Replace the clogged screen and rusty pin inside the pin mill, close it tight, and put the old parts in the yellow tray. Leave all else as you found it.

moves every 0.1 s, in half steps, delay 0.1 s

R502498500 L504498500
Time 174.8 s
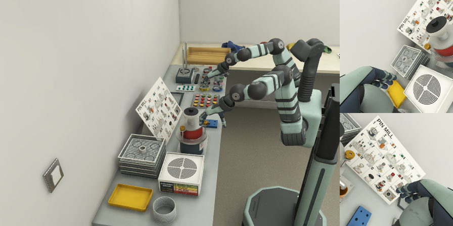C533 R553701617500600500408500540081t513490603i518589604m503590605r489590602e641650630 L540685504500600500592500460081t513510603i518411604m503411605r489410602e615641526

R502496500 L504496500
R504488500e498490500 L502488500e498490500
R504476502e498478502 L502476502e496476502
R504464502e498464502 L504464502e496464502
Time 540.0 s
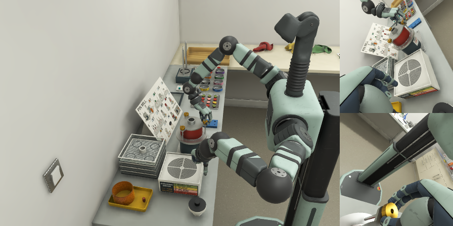C533 R539727568500600500572500431020t513522604i520554605m505554605r491536547e569626582 L523708462500600501532501405041t513498604i512424606m505463563r492466556e564647381

R504500500500552500500t501515496i499492498
R504500500500578500500t501514496i499493498
R504500498500600502500t502516496i499493498
R504502498500610502500t502515496
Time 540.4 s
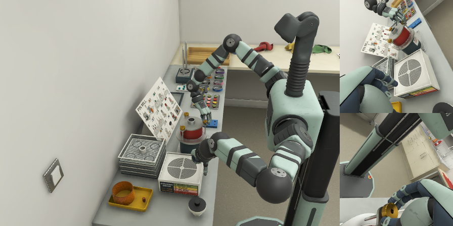C533 R539727568500600500535500406020t513522604i520554605m505554605r491536547e581628597 L523708462500600501532501405041t513498604i512424606m505463563r492466556e564647380

R504502498500612500500e596526577
R504502496500612498500t502517495m500493497
R503502494500612498500t502519494i499492497m500492497
R501502494500612500500t503520494
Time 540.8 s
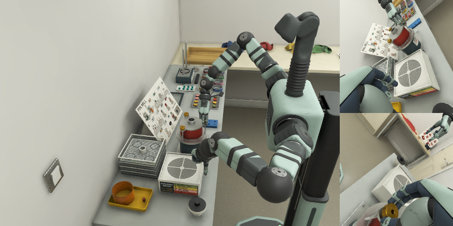C533 R539727567500600500456500410019t512522604i520553605m505554605r491536547e600632610 L524707462500600501532501405041t513498604i512424606m505463563r492466556e564647381

R500502496500612500500
R500502498502608500500e496494496
R500502498502602500500
R500502498502590498500
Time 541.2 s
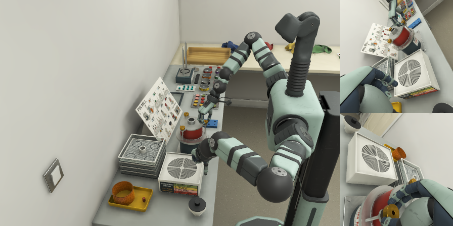C533 R539727567500600500405500469018t512522604i520552604m505555605r491536547e601631610 L524707462500600500532500405041t513498604i512424606m505463563r492466556e564647381

R502502500502578498500
R502502500502572500500
R502502500502570500500
R502500502502568500500
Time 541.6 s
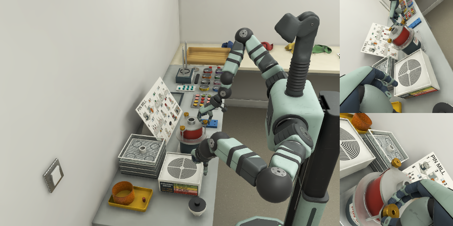C533 R539727567500600500405500530018t512523604i520552604m505555605r491536547e582620591 L523708462500600500532500405041t513498604i512424606m505463563r492466556e564647381

R500500502502568500500t504519494m500490496
R500500502502574500500e432494380
R500498502502590500500
R500500502500606502500
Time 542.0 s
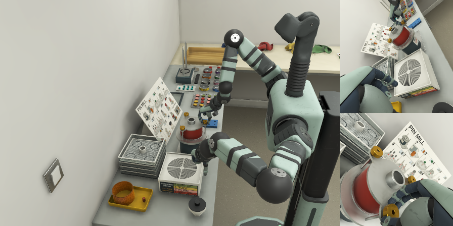C533 R538727567501600500427500568018t513523604i520553604m506555605r491536547e568617567 L523707462500600501532501405041t513498604i512424606m505463563r492466556e564647381

R500498502500614502500
R502498502500616500500
R502498502500614500500
R502498502500608500500e474540503
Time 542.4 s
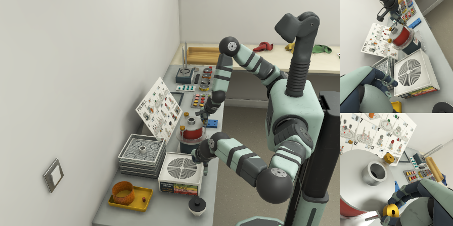C533 R538727567500600500499500600018t513523604i520553604m506555605r491536547e562622557 L523708462500600501532501405041t513498604i512424606m505463563r492466556e564647381

R502498500500586500500
R502498500498560500500
R502498500498530500500
hold
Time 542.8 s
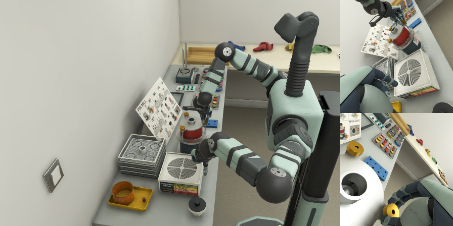C533 R538727568500600500551500586018t513524604i520553604m506556605r491536547e559627559 L523707462500600501532501405041t513498604i512424606m505463563r492466556e564647381

R502498498500502500500
hold
hold
Rt502512497i499494499m499492497
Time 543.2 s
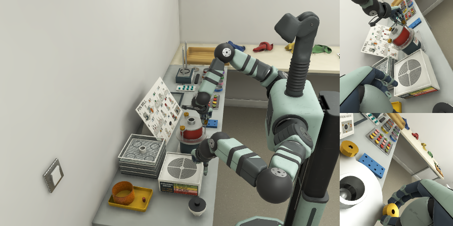C533 R538727568500600501552500585018t514524604i520553604m506556605r491536547e559627559 L523707462500600501532501405041t513498604i512424606m505463563r492466556e564647380

R500498500498498500500t501504499i500498499m500498499
R500498500498496500500t500499500i500500499m501500500
R502500500500494500500i500501500m501500500
R502500500500486500500t500499500m500501500
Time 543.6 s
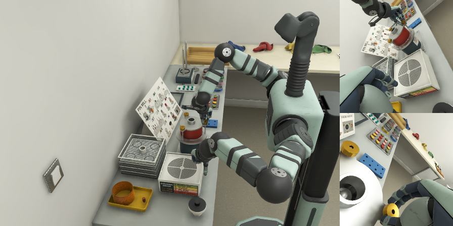C533 R538727568500600500550500586021t514522604i521555604m506557605r491536547e559626559 L524707462500600501532501405041t513498604i512424606m505463563r492466556e564647381

R502500500500470500500t500499500i500501500
R502500500500436500500t500496500i500503500m500503500
R502498500500402500500t499494500i499507500m500506500r500499503
R504498498500386500500m500506499r500499504
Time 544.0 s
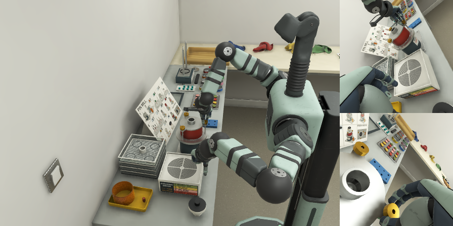C533 R538727567500600500509500600029t514519604i521559605m506561605r491536548e562622557 L523708462500600501532501405041t513498604i512424606m505463563r492466556e564647381

R506500499500384500500m499503500r500499504
R506502499498384500500m499500500r500499505e529480551
R504500502498386500500r500499504
R504500502500402500500m500499500r500499503
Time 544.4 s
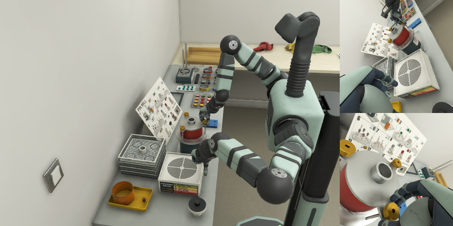C533 R539727566501600499432501574035t513516604i520563605m505564605r491534554e568617566 L523708461500600501532501405041t513498604i512424606m505463563r492466556e564647381

R504500502500422500500r500500502
R504500500500430500500
R504500500500432500500
R504500500500434500500
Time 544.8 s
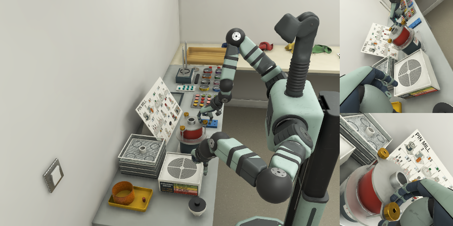C533 R539727567500600500404500529035t513516604i520563605m505563605r491534555e582620591 L523708462500600501532501405041t513498604i512424606m505463563r492466556e564647381

R504500500498434500500e598558615
R504500500498430500500
R504500502500418500500
R504500502500406500500
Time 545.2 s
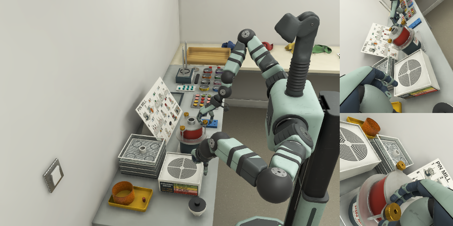C533 R540727567501600500402501479035t513516604i520563605m505563605r491534555e601631610 L524707462500600501532501405041t513498604i512424606m505463563r492466556e564647381

R504498502500396502500
R502498502500388502500
R502498504500382502500
R502498504500382500500
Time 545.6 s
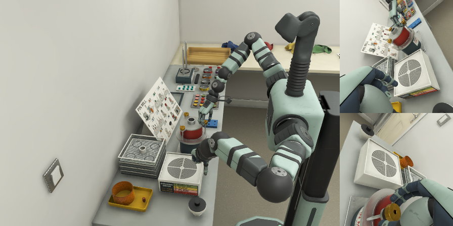C533 R540727568500600501437500422035t513516604i520563605m505563605r491534555e601633611 L524707462500600501532501405041t513498604i512424606m505463563r492466556e564647381

R502496502498382500500
R502496502498382498500
R502498502500384498500
R502498500500384500500
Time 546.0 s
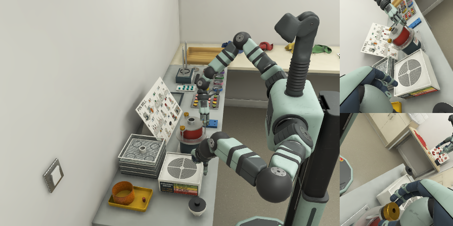C533 R539727569500600500517500401035t513516604i520563605m505563605r491534555e580628597 L523708462500600500532500405041t513498604i512424606m505463563r492466556e564647381

R502496500500400500500
R502498500500428500500
R502498500500458500500
hold
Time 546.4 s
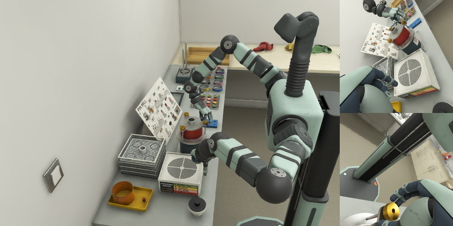C533 R539727568500600500574500433035t513516604i520563605m505563605r491534555e568626580 L523708461500600501532501405041t513498604i512424606m505463563r492466556e564647380

hold
hold
R502500502500500500500
hold
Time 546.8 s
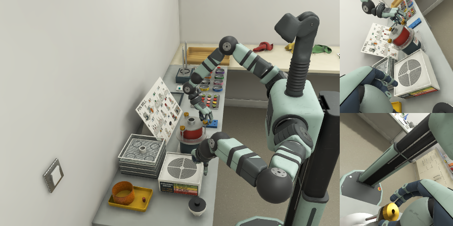C533 R539727568500600500575500434035t513516604i520563605m505563605r491534555e567626580 L523707462500600501532501405041t513498604i512424606m505463563r492466556e564647380

Rt500502500i500499500m500498500
Rt500505500i500496500m500495500
R504498502500502500500
Rt499504500i500497500m500495500
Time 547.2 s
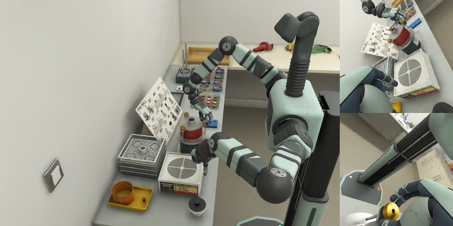C533 R539727568500600500575500434027t513520604i520560605m505559605r491534555e567626580 L523708462500600501532501405041t513498604i512424606m505463563r492466556e564647380

Rt499504500i500497500m500495500
R502500500t500504500i500497500m500495500
R502500500500502500500t500504500i500497501m500501500
R502500500500504500500t500499500i500497501
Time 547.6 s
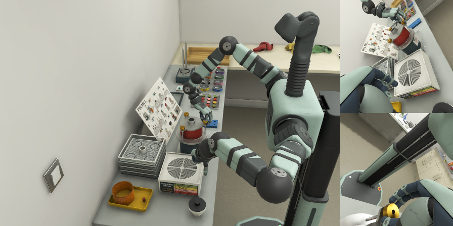C533 R539727568501600500574500433022t513522605i520557605m505557606r491534555e568626580 L523707462500600501532501405041t513498604i512424606m505463563r492466556e564647380

R502500502500508502500i500496501
R502500500500516502500i500494500e513508527
R504500500500532500500t500504499i500497499m500498499
R506500499500566500500t501511497i499494497m500494498r500500498
